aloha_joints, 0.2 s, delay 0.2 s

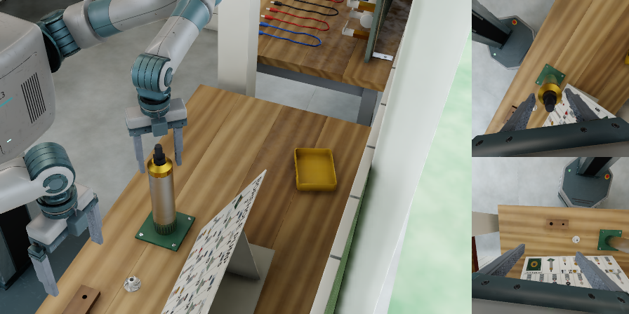R joints 119 53 -100 108 -70 97 -126, 542 -313 266, 0 0 -100, 0 100 0, 128. L joints 117 19 -99 105 -66 85 -142, 522 21 244, 0 0 -100, 70 71 0, 76. Torso joints 586. Base. Camera 1119 -796 1221, -32 65 -69, 89 46 2
[2.036, 0.339, -1.721, 1.826, -1.143, 1.478, -2.482, 0.60, 2.074, 0.933, -1.743, 1.886, -1.217, 1.701, -2.191, 1.00, 0.586, 0.000, 0.000, 0.000]

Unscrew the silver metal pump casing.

[1.977, 0.341, -1.776, 1.881, -1.225, 1.395, -2.424, 0.60, 2.074, 0.933, -1.743, 1.886, -1.217, 1.701, -2.191, 1.00, 0.586, 0.000, 0.000, 0.000]
